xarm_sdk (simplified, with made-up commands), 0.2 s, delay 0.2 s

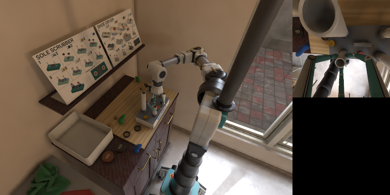R 349 -171 150, -1 17 -99, -50 -85 -14, 25, tips 0 -18 197, 17 10 198, -17 10 198. Base. Camera 44 551 1019, 33 -64 -69, -89 -46 0
arm.set_servo_cartesian([348.7, -170.8, 149.6, -172.0, 5.3, -29.8])
arm.set_gripper_position(123)
arm.move_thumb(0.0, -17.6, 197.2)
arm.move_index(17.0, 10.1, 198.2)
arm.move_middle(-16.8, 10.3, 198.5)
base.move(0.0, 0.0, 0.0)

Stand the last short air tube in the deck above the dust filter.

arm.set_servo_cartesian([348.6, -170.3, 148.6, -172.0, 5.3, -29.8])
arm.set_gripper_position(154)
arm.move_thumb(0.0, -21.2, 197.5)
arm.move_index(19.9, 12.1, 198.6)
arm.move_middle(-19.6, 12.2, 198.8)
base.move(0.0, -0.1, 0.0)
